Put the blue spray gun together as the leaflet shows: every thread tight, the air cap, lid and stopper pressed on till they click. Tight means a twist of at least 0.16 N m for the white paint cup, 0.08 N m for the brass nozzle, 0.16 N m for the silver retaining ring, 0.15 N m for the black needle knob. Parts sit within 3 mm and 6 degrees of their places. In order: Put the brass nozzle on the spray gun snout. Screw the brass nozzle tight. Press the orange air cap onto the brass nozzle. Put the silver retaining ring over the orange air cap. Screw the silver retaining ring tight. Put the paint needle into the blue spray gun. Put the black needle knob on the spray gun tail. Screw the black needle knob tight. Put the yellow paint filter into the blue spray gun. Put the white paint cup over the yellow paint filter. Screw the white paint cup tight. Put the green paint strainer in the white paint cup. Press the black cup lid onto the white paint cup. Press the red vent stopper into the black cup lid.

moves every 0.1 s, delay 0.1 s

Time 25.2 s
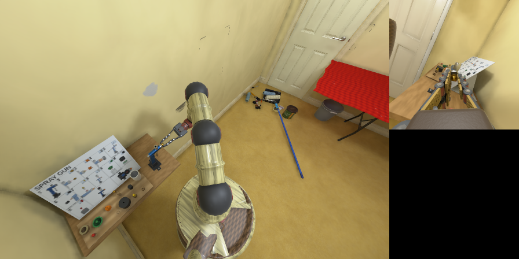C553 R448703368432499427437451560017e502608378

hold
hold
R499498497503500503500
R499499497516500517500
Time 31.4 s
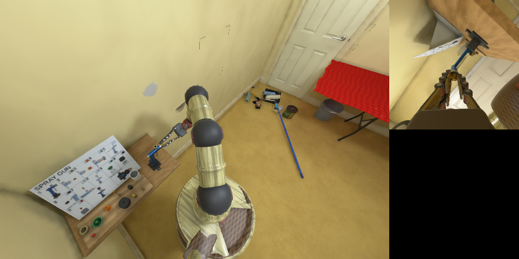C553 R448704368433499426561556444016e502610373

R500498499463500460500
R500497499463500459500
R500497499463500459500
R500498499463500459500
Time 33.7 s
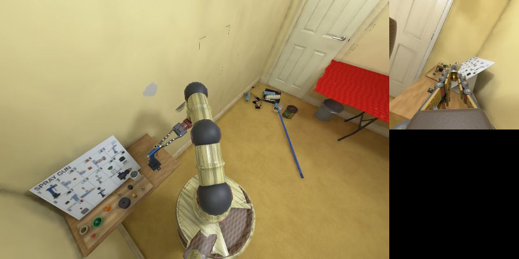C553 R447703368433499426436450559019e501608377

hold
hold
R500499498503500503500
R500499498516500517500
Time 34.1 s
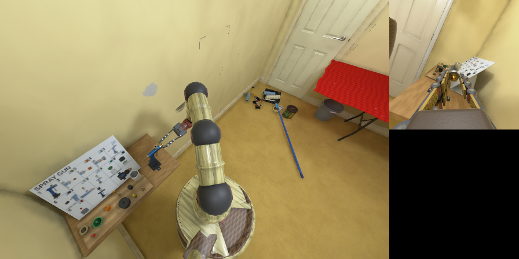C554 R447703368433499426436450559028e501608377

R501498498530500533500
R501498498536500540500
R500498499537500540500
R500498499537500540500
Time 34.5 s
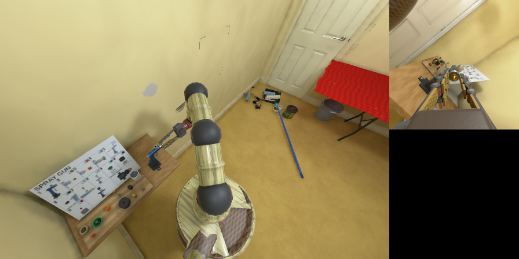C554 R448704367433499426466412533028e501608376

R500499498537500541500
R501499498537500541500
R501498499537501541500
R500498499537501541500
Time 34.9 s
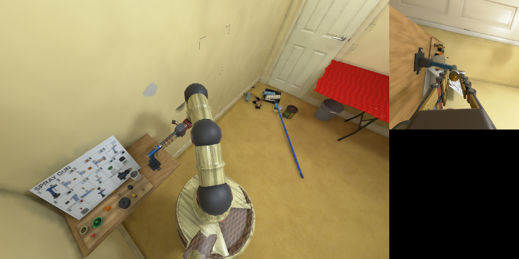C554 R448704367433499426525406478028e501608375

R500499498537500541500
R500498498537500541500
R500498499537500540500
R501498499538500540500
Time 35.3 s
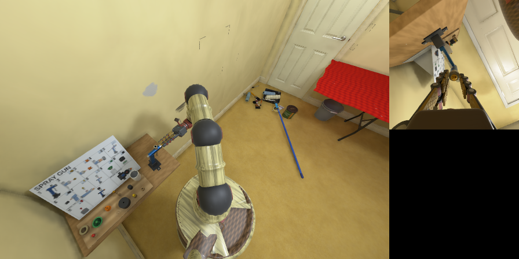C554 R447704367433498426569462438028e502609374

R501498499538500541500
R500499498537500541500
R500499499537500541500
R500499498537500541500
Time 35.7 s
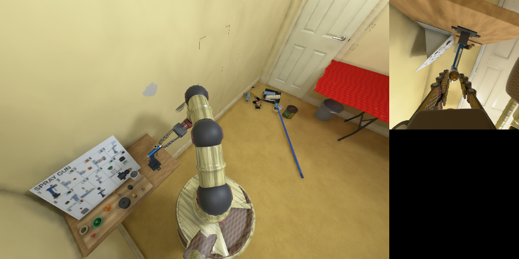C553 R448704368433499426566543439028e502609373

R500499498537500541500
R500498499537501540500
R500498499537501540500
R500498499538500541500
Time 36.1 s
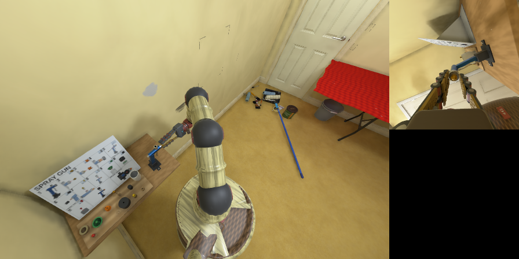C554 R448704367433499426520596480028e502610372

R500499498538500541500
R500498499537500540500
R500498499537500540500
R500498499537500541500
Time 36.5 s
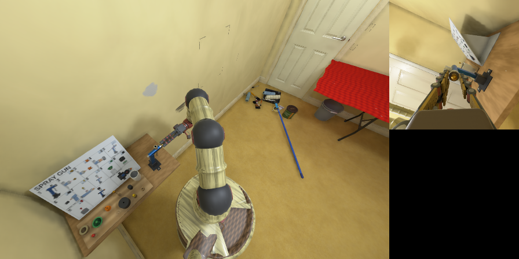C553 R448704368433499426461585534028e502611370

R500498498537500541500
R500498498537501541500
R500498499535501538500
R500498499522500523500
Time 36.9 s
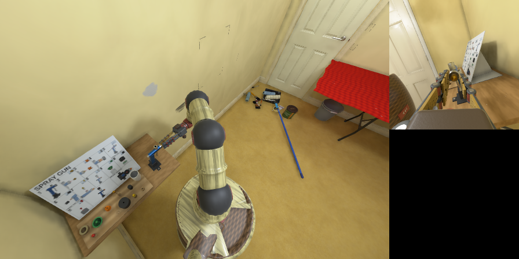C553 R447704368433499426427518566028e503613368

R500498499508500508500
hold
hold
R501499498500500500482
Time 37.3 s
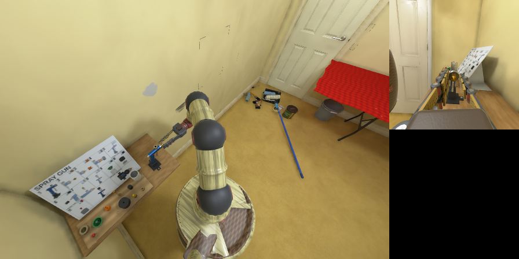C553 R447703368433499426427489567028e503613367

hold
R500498499
hold
hold
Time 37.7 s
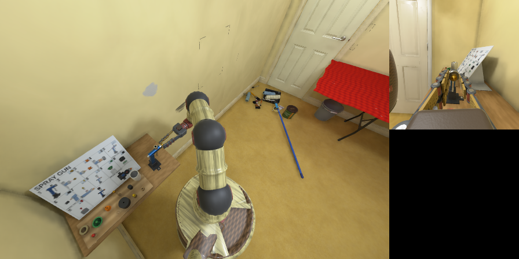C553 R447703368433499426427489567025e503613367

hold
hold
hold
R500499499497500497493
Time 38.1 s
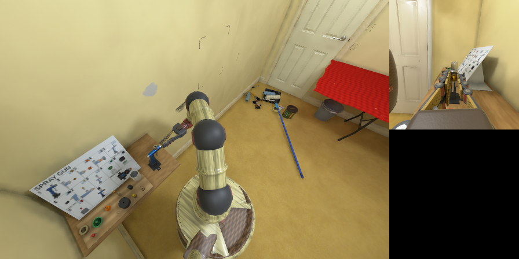C553 R447704368433499426426489567016e503613367

R500499499484500483500
R500499499471500467500
R500499499465500460500
R500499498463500459500
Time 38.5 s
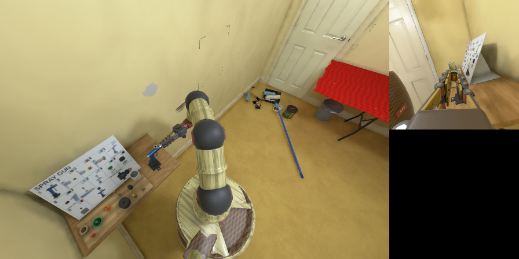C553 R447704368433499426430534563016e502612368

R500499498463500459500
R500498498463500459500
R500498498463500460500
R500498498463500460500
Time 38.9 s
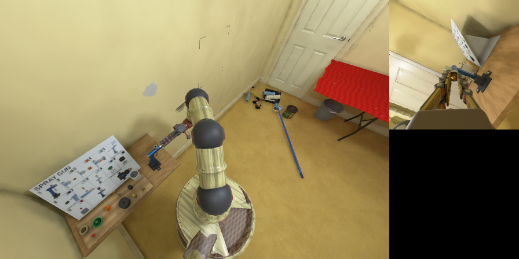C554 R447704367432499426472593525016e502611370

R501498498462500459500
R501498498462500459500
R500498498463500460500
R500498498463500460500
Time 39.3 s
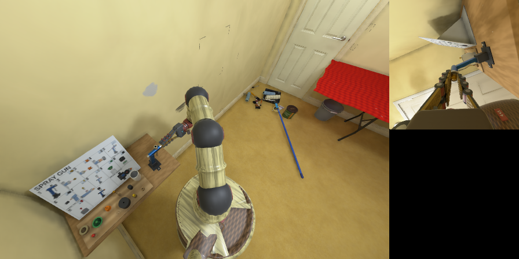C554 R448704367432500426532590470016e502610371

R500498498462500460500
R500497498462500460500
R500497498463500460500
R500497499463500460500
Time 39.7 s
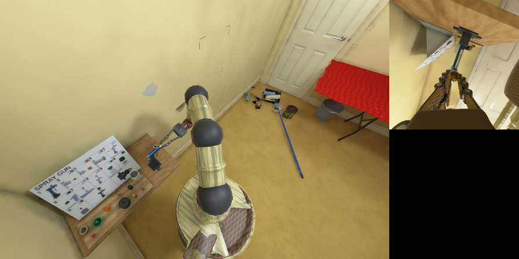C554 R447704367433499426571528435016e502609373

R500497499463500460500
R500497499463500459500
R500497499462500459500
R500497499462500460500
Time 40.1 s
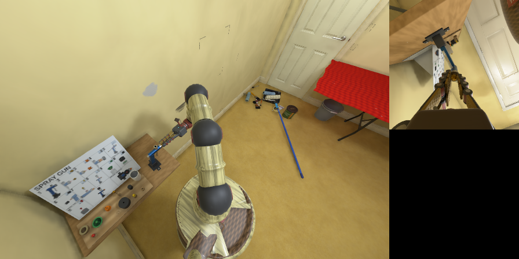C554 R448704367433500426563447443016e502608374

R500498499463500460500
R499498499463500460500
R499498499463500459500
R499498499463500459500
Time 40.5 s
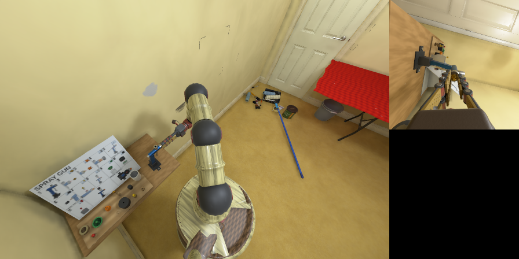C553 R447704367433499426514402489016e501608376

R500498499463500459500
R500498499463500459500
R500498499463500460500
R500499499466500463500
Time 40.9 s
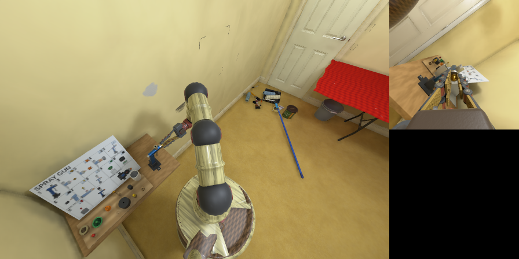C553 R447703367433499426455421542016e501608376

R500499499478500477500
R500499499492500492500
hold
hold
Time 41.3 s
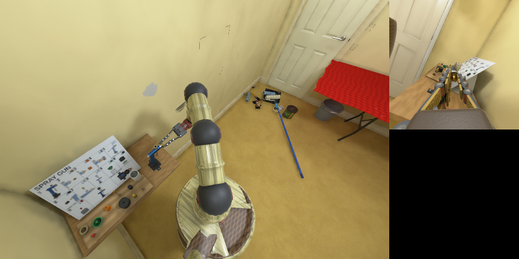C553 R447704367433498426436450559016e501608377

R500498499500500500512
hold
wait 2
R500499498
hold
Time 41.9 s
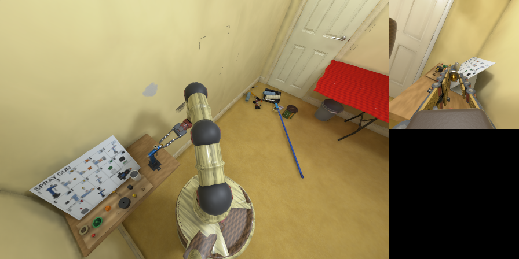C554 R447703367433498426436450559028e501608377

R500498498509500509500
R501498498524500526500
R501498498535500538500
R500498499538501541500
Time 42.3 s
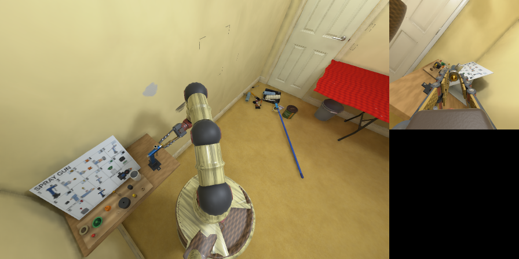C554 R447704367433499426453424544028e501608376

R500498499538501541500
R501499498538500542500
R500499498538500542500
R500498499538500541500
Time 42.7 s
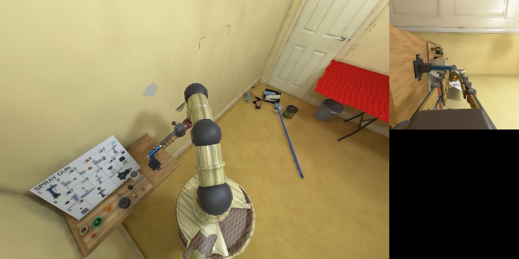C553 R447704367433499426512401490028e501608376

R500498499538500541500
R501498498538500542500
R501499498538500542500
R500498499538500541500
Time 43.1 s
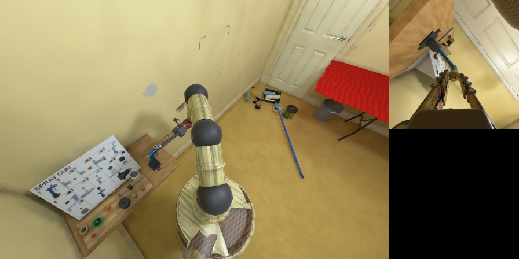C553 R447704367433499426563447443028e501609374

R500498499529500532500
R500498499514500516500
hold
hold
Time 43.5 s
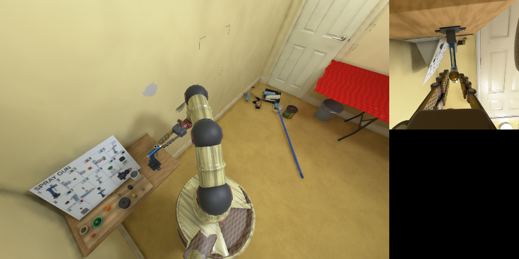C553 R447703367433499426574495433028e502609374

R500499498500500499482
hold
Re498502507
hold
hold
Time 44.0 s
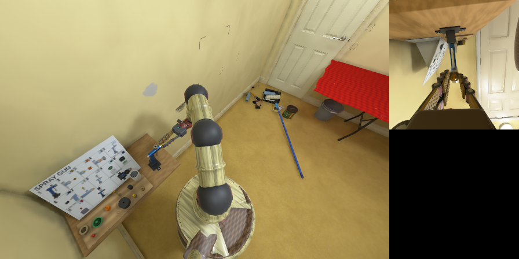C553 R447704367433499426574494433021e501609374

hold
hold
R500498499500500500493
R500498499498500498500
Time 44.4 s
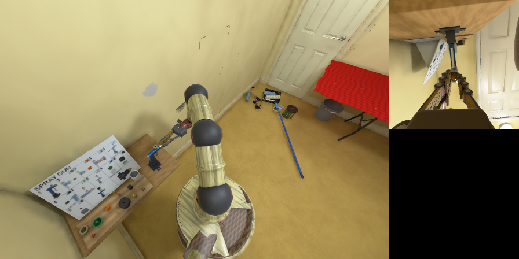C553 R447704367433499426574494433016e501609374

R500498499486500485500
R500498499473500471500
R500498499468500464500
R500498499467500463500
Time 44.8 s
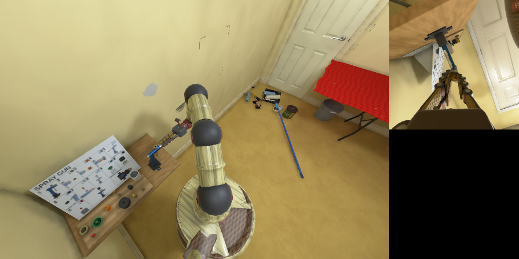C553 R447704367433499426567455440016e501609375

R500498499467500464500
R500498499467500464500
R500498499467500463500
R500498499466500463500
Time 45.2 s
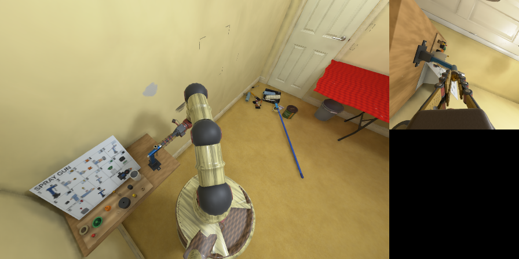C553 R447704367433499426526406477016e501608376

R500498499466500463500
R501498499466500463500
R500498499467500463500
R500498499468500465500
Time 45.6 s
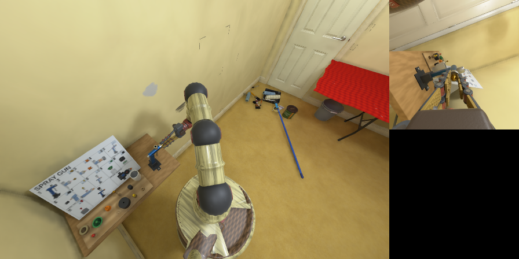C554 R447704367433499426472408527017e501608376

R500498499474500472500
R500498499482500480500
R500498499488500487500
R500498499491500491500
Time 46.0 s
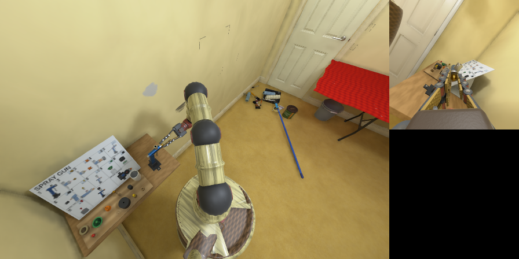C554 R447704367433499426442439554016e501607377

R500498499494500494500
R500498499496500496500
R500498499498500497500
R500498499498500498500
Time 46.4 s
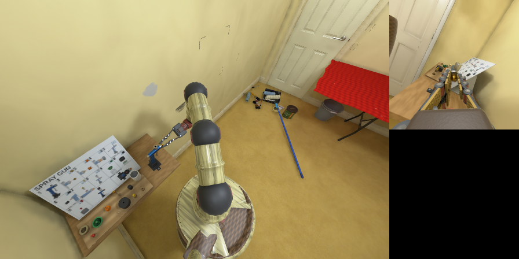C553 R447704367433499426437449558016e501608377

hold
hold
R500498499500501500513
hold
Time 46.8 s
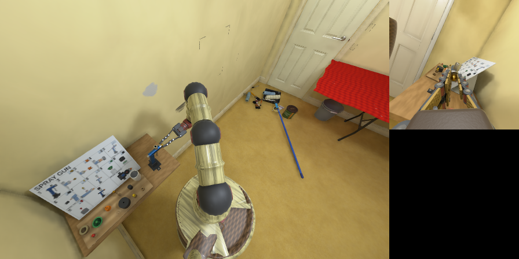C553 R447704367433499426436450559016e501608377

hold
R500498499500500500500
hold
hold
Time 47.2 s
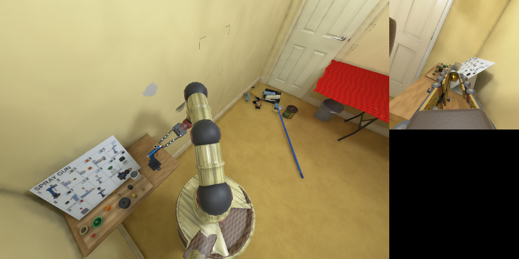C554 R447703367433499426437450559029e501608377

hold
hold
R504499502500500500511
R509498507501500500500
R513493512503500500500
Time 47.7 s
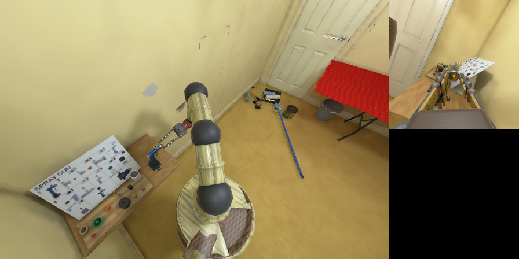C553 R448704368433499426436450559029e502608377

R513484513507500501500
R506470504514499502500
R496460492521498502500
R483458477525497501500
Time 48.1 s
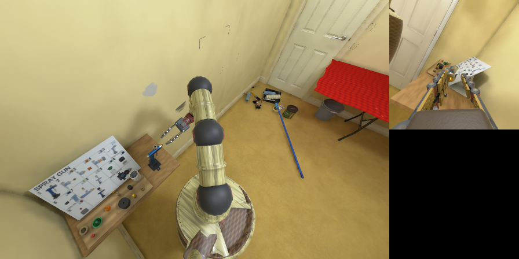C554 R452695371433509427437440550040e505599374

R473464465526496500500
R466475458525494500500
R463485455525493500500
R461494452525492500500
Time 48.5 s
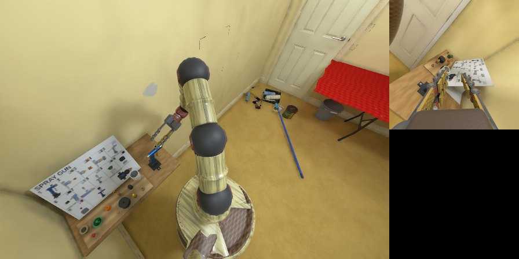C553 R439682357437536431436426520040e498569356

R460499450526490501500
R460504450527488501500
R460507450527486501500
R460510450528482503500
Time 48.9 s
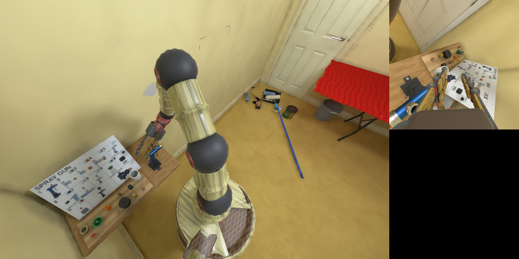C553 R422683337447561441437425480040e488553332

R460512451529478504500
R461514452529473505500
R462516452529468506500
R464517455528465506500
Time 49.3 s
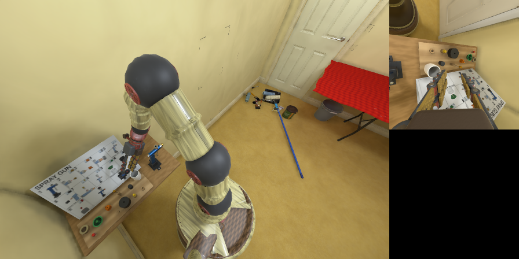C553 R405690316462581456458442430040e478546312

R467517459527463506500
R471516464524461506500
R474515468521460505500
R476517470519459504500
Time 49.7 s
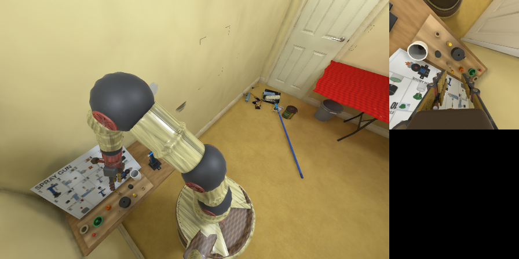C553 R392698300476593472512474404040e467547298

R477518471517458503500
R478519472516458501500
R479522474515458500500
R481527475514458498500
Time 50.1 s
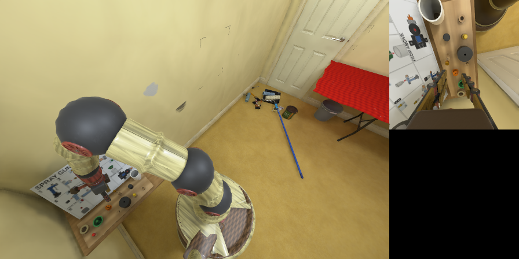C553 R381707287488598485569497428040e454553288

R483530477512460496500
R487528483510468496500
R492523488507477496500
R497512494503487498500
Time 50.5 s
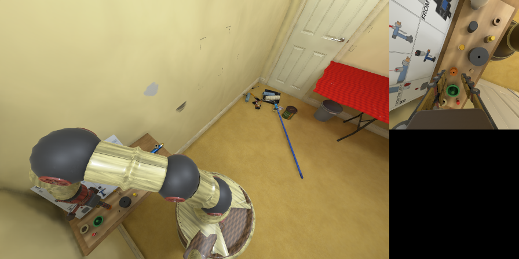C553 R375720279499600498597500474040e441565280

R501504499501495500500
R502499500
hold
hold
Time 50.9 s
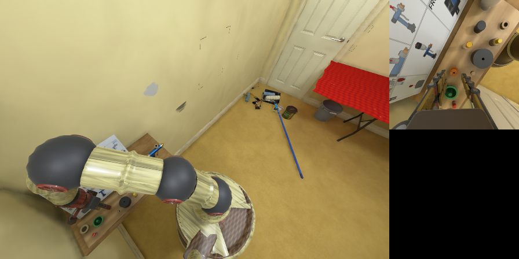C553 R374722278501600500598499482040e437568277

hold
hold
hold
R503498502
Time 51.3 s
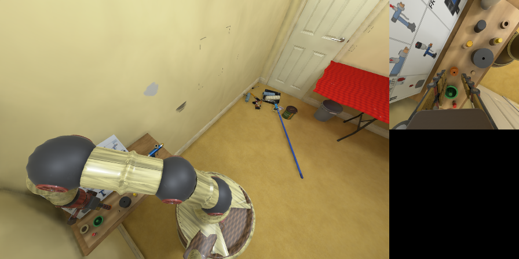C553 R374723278501600500598499482040e437568277

hold
hold
hold
R501502501
R501507501
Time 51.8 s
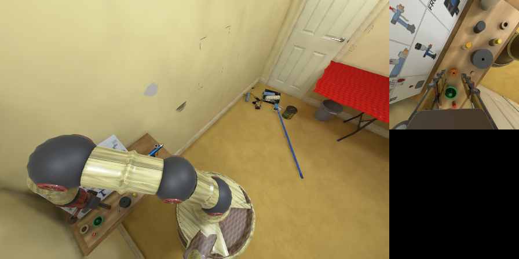C553 R374722278501600500598500482040e437568277

R502513501
R501516501500501501500
R501516501
R501513500
